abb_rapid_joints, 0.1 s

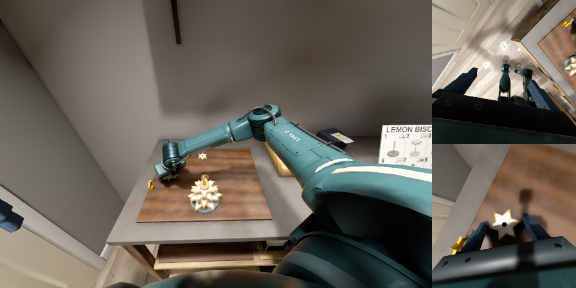R joints 86 28 -110 88 -123 54 70, 583 -106 28, 49 7 -87, 12 -99 -1, 78. L joints -29 132 48 119 127 -82 54, 356 217 291, 0 0 -100, 0 -100 0, 110. Torso joints 430. Base. Head -32 36. Camera 103 -47 513, 68 -43 -59, -54 -84 0
T_ROB_R: MoveAbsJ [86.4,27.6,-110.0,88.4,-122.6,53.8,70.1], vmax, fine, tool0;
T_ROB_R: g_MoveTo 78.3;
T_ROB_L: MoveAbsJ [-28.8,132.2,48.3,119.4,126.8,-81.6,54.0], vmax, fine, tool0;
T_ROB_L: g_MoveTo 110.0;
Set_torso [429.7];
Set_base [0.0,0.0,0.0];
Set_head [-32.4,36.4];

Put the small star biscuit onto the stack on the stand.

T_ROB_R: MoveAbsJ [86.4,27.7,-110.1,88.6,-122.7,53.8,70.2], vmax, fine, tool0;
T_ROB_R: g_MoveTo 63.3;
Set_head [-32.3,36.4];
